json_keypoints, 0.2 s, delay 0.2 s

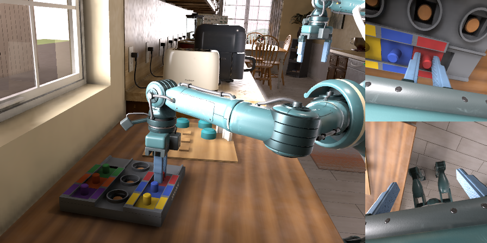R 414 -47 298, 0 0 -100, 0 -100 0, 110. L 155 650 46, 0 1 -100, 82 -57 0, 23. Base. Camera -530 900 416, 87 -39 -30, -39 -92 4
{"right": {"points": [413.8, -47.3, 418.2, 413.8, 17.8, 298.2, 413.8, -112.2, 298.2]}, "left": {"points": [155.1, 649.0, 165.5, 172.9, 637.4, 45.5, 137.9, 661.9, 45.5]}, "base": [0.0, 0.0, 0.000]}

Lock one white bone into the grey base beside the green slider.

{"right": {"points": [413.7, -47.2, 418.2, 413.7, 17.8, 298.2, 413.7, -112.2, 298.2]}, "left": {"points": [173.0, 629.8, 203.9, 194.5, 615.8, 83.9, 151.9, 645.2, 84.0]}}
